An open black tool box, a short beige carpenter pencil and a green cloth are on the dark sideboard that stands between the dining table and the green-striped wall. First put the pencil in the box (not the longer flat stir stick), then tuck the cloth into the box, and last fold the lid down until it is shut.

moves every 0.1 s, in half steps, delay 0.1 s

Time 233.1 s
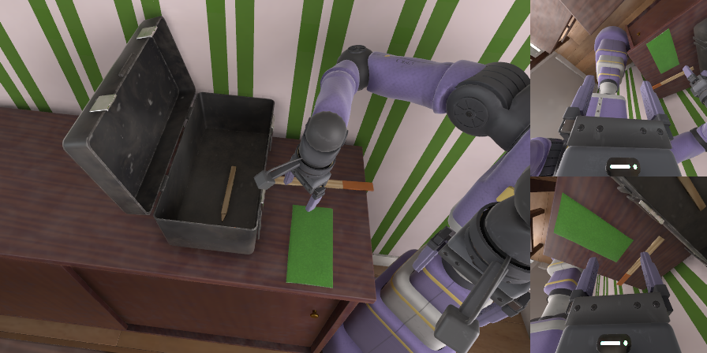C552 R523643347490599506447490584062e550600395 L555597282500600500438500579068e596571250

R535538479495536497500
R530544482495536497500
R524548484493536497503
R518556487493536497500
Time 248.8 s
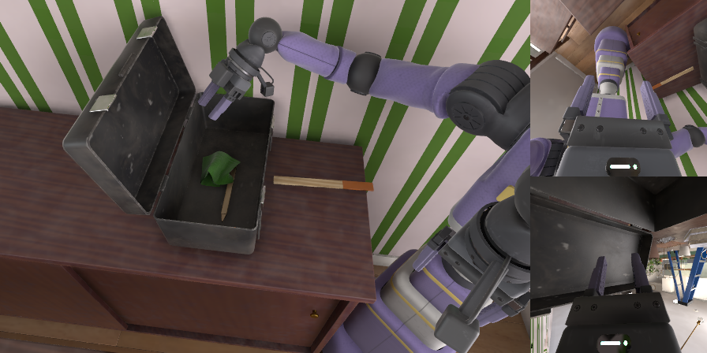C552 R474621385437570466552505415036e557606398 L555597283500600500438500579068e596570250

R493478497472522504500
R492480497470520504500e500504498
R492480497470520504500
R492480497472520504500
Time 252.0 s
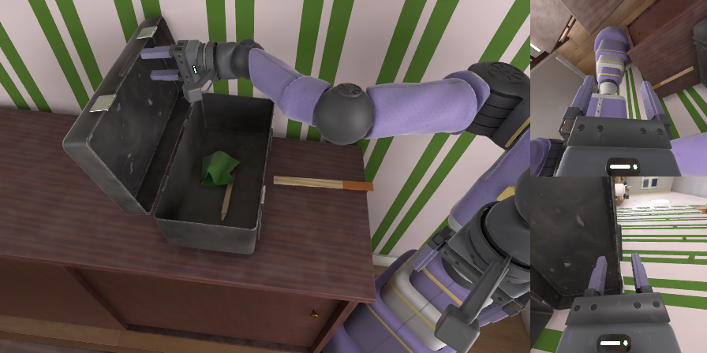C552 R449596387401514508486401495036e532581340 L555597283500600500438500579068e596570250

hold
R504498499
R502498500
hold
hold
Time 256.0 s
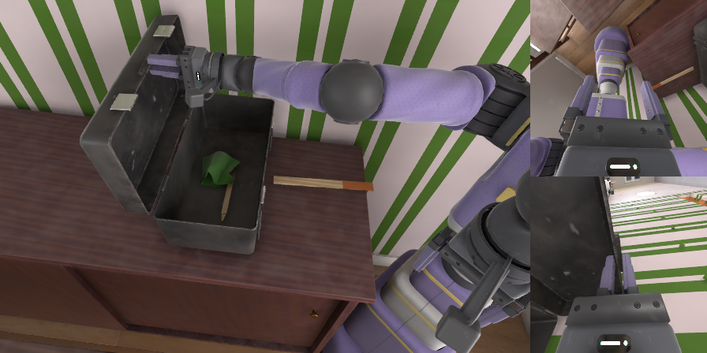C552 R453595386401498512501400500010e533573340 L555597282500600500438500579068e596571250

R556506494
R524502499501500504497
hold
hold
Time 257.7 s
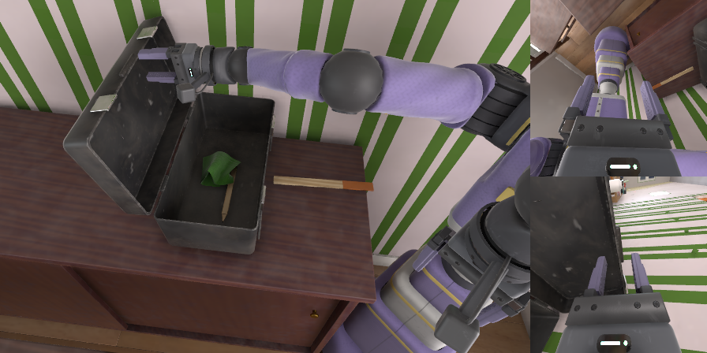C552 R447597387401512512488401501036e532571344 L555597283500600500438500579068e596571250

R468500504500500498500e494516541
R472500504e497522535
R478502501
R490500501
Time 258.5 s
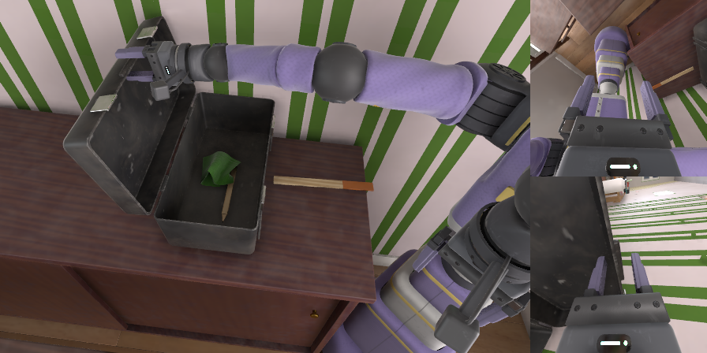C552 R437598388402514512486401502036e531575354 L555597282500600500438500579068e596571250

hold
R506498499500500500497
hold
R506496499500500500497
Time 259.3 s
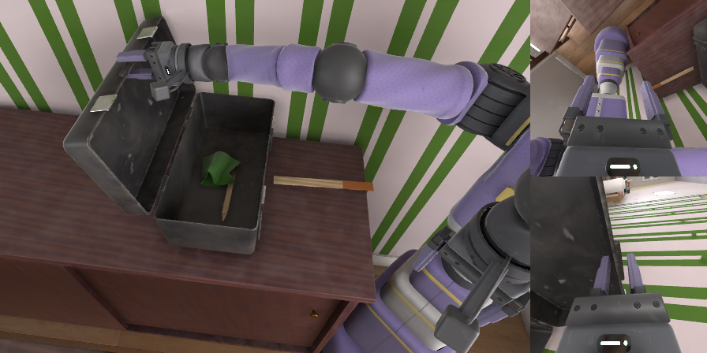C552 R437598388402514512486401502024e531575354 L555597283500600500438500579068e596570250

hold
R506496499500500500497
hold
R506498499500500502497
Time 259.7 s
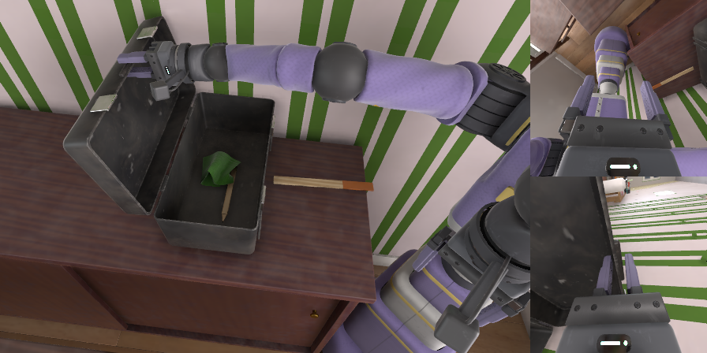C552 R437598388402514512486401502018e531575354 L555597283500600500438500579068e596570250

hold
R506496499500500500497
hold
R506496499500500500497
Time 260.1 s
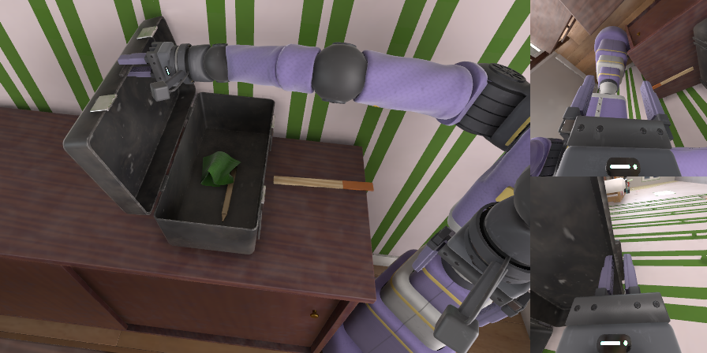C552 R437598388402514512486401502014e531575354 L555597282500600500438500579068e596571250

hold
hold
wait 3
R508494499
hold
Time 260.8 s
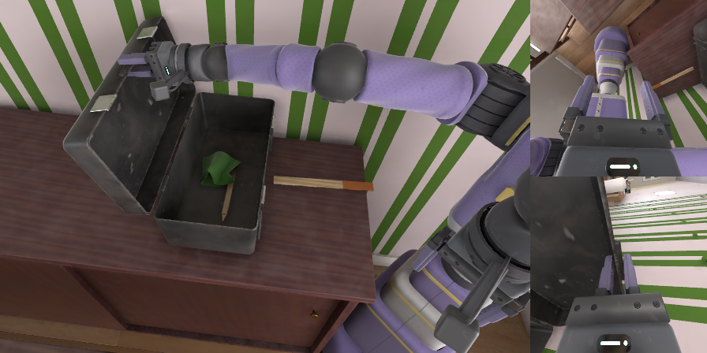C552 R437598388402515512485401502014e531574355 L555597283500600500438500579068e596570250

R508494499
hold
hold
R512494496501500504500
R520492495501500508500
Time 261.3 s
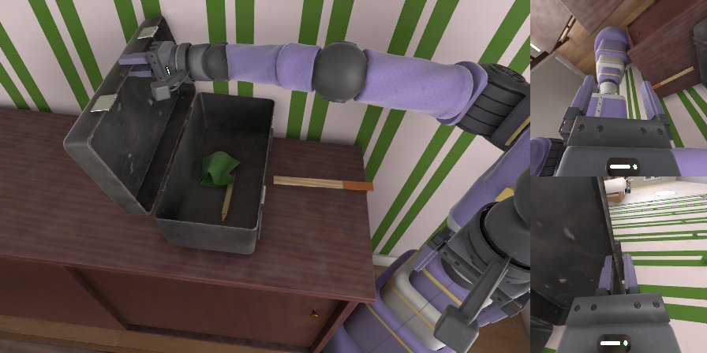C552 R438598388402515512485401502014e531574354 L555597283500600500438500579068e596570250

R527490494501500510500
R534490495502502512497
R536490495502502512500
R536490495502500512500
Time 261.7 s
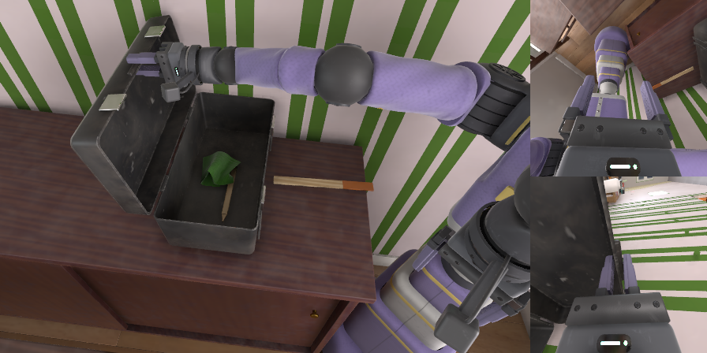C552 R442596388401508512492400501013e531572349 L555597283500600500439500579068e596570250

R531492494501500510497
R523494495501500506500
R514494496501500504497
hold
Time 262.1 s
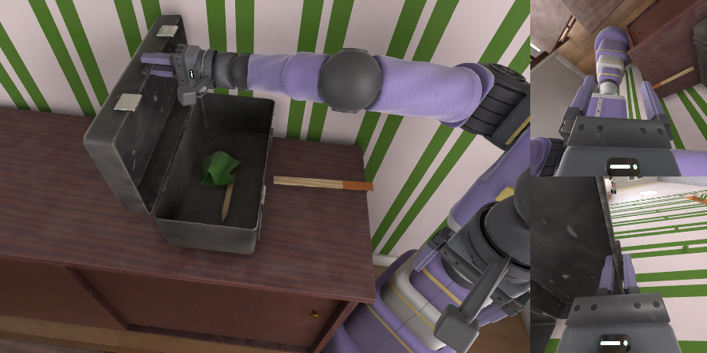C552 R448595387401502513498400500012e532571344 L555597283500600500438500579068e596571250

hold
R514496496501498504500
R529496494501498506500
R548498493501498510500
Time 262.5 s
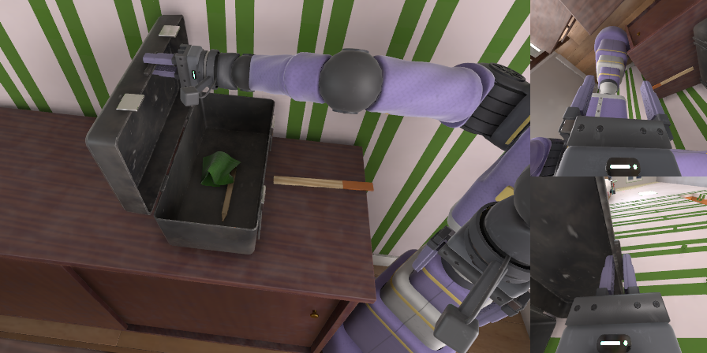C552 R450595387401501512499400500012e532570344 L555597283500600500438500579068e596571250

R563500491502498512500
R569508490502500512497
R569514490501500510500
R570520492501500506500
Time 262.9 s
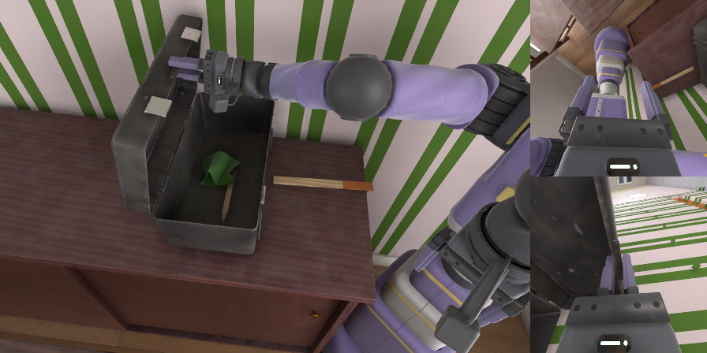C552 R462596385401492512508400499011e534569338 L555597282500600500438500579068e596571250

R568526492
R566532493500500498507
R566536493499500496513
R562538493499500494500
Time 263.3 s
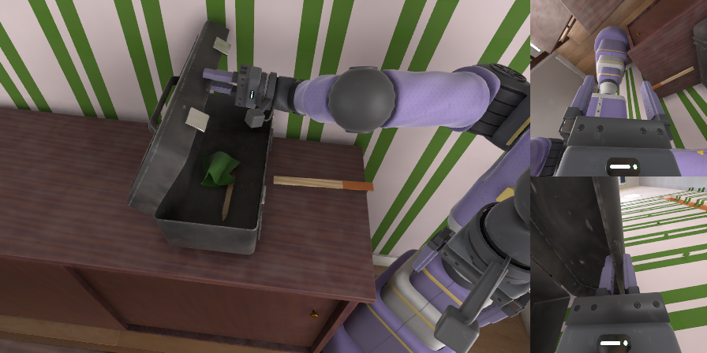C552 R477601383401488512512401499013e534572335 L555597282500600500438500579068e596571250

R558542496499500492505
R556546496499500494500
R554552494499500494500
R550554495499500494500
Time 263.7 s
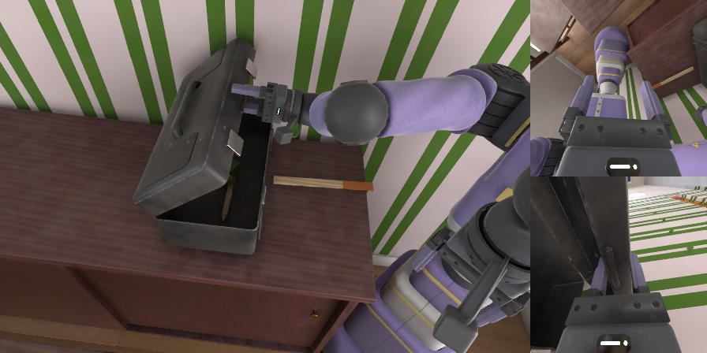C552 R489610382401492512508400499030e533577335 L555597283500600500438500579068e596570250

R546556498499500494504e500558498
R542560498499500492500e508572483
R540560496498500488500e515572478
R532558498498500486500e517560479
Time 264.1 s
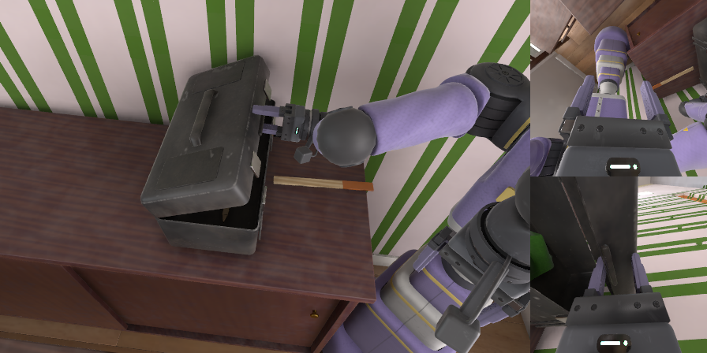C552 R499623381401497512503400499036e533590334 L555597282500600500438500579068e596571250

R526554496498500484500e520548481
R520550497498500484500e521542479
R516544498498500484500e521536479
R512532498498500488500e516526484
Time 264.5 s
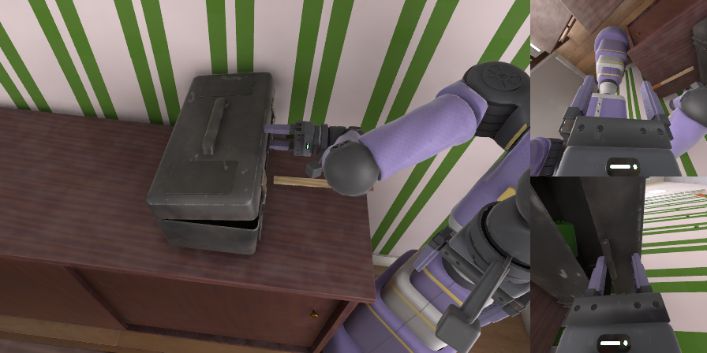C552 R505635380401506512494400501036e537602331 L555597283500600500438500579068e596570251

R506518499499500492500e512516488
R504508499
hold
hold
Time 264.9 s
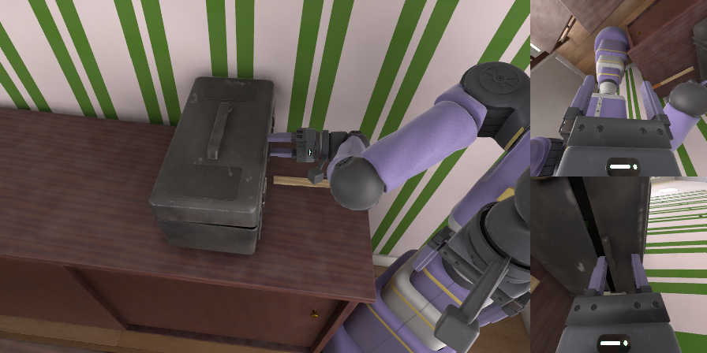C552 R507640380401512512488401501035e540607329 L555597283500600500438500579068e596570251

hold
R514488498500500498497
R524474497499500496474
R518446497498498488500
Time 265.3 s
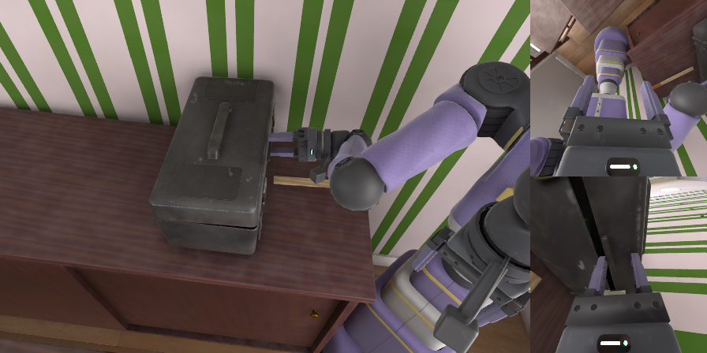C552 R508639380402514512486401502032e540606328 L555597283500600500438500579068e596571251

R502426500497500478475
R468438502496502474500e491420479
R443464508499500478500e485412496
R454498506500500486500e487440510
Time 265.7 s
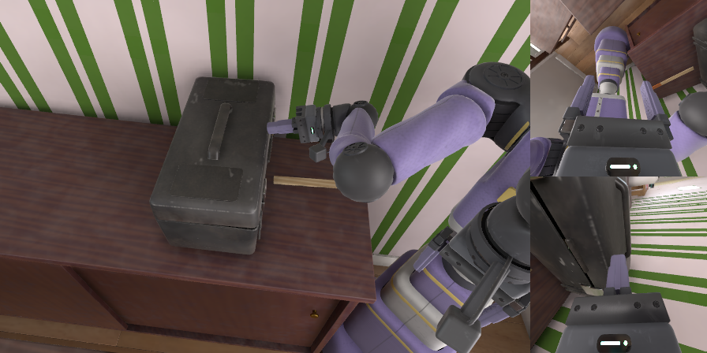C552 R504627380405530511470405504000e538594324 L555597282500600500438500579068e596571251

R480522503e495486509
R498526500e499508504
R504524499e501516504
R504520499
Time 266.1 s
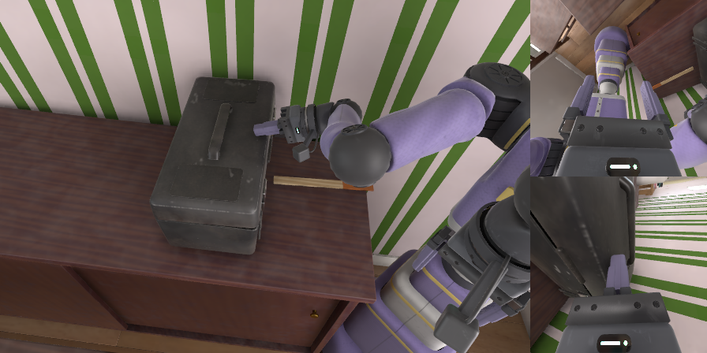C552 R500631380407534511466406504000e536588327 L555597283500600500438500579068e596570251

R502518500
R500512500
hold
hold
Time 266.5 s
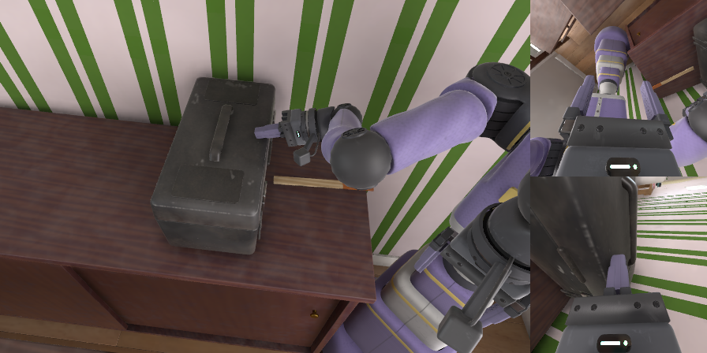C552 R500632380406533512468405503000e536590327 L555597282500600500438500579068e596571251

R500498500
R498482500497500496512
R498452500
R498426500500500498540e502426500
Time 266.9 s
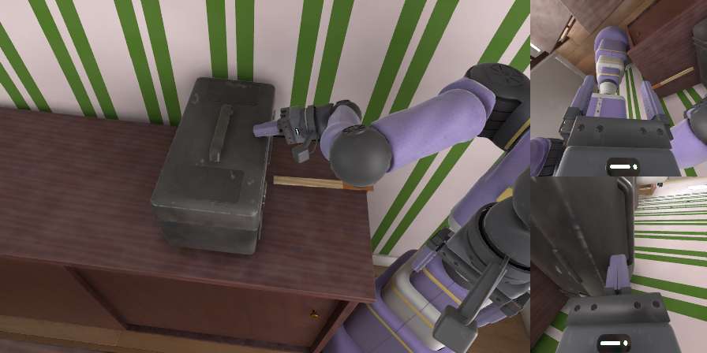C552 R499629380407534511466406504006e536589327 L554597283501600500438500579068e596571251

R496416501e505398505 Le500504500
R494418503500500498524e515408504
R496438503e518430497
R498462500e514452502
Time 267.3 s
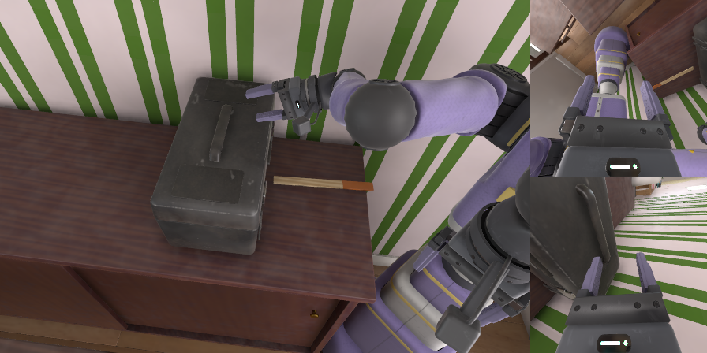C552 R498612381407536511464407504050e538570327 L555597283500600500438500579068e596571251

R500480500e508474503
hold
hold
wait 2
R502498500
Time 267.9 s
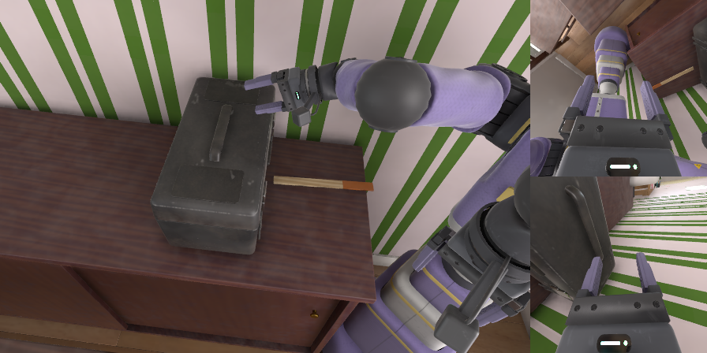C552 R497609381407536511464407504050e540563328 L555597283500600500439500579068e596571251

R500500500
hold
hold
hold
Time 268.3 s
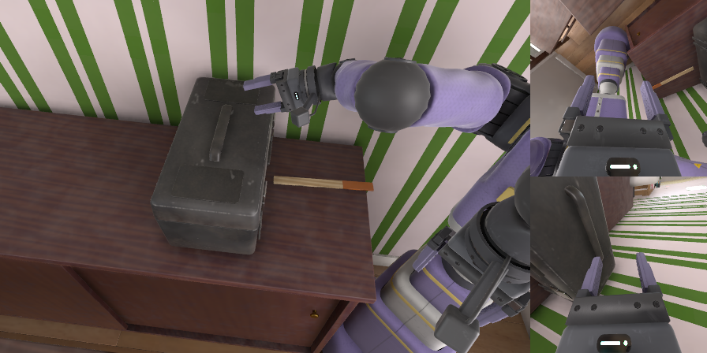C552 R497609381407536511464407504050e539563328 L555597283500600500438500579068e596571251

hold
hold
hold
hold
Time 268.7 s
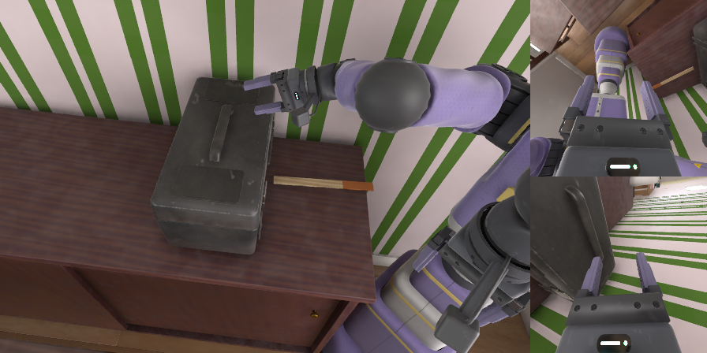C552 R497609381407536511464407504050e539563328 L555597283500600500438500579068e596571251

hold
hold
hold
hold
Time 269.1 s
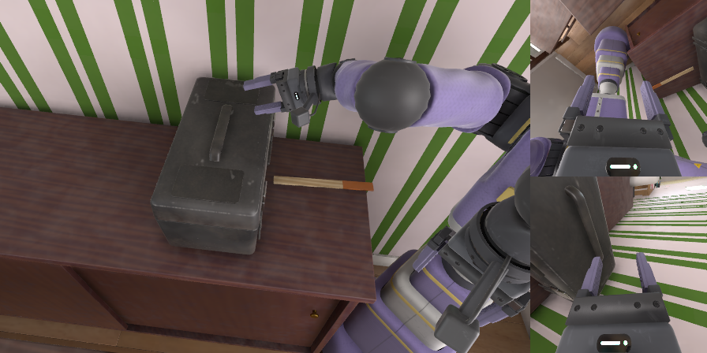C552 R497609381407536511464407504050e539563328 L555597283500600500438500579068e596571251

done
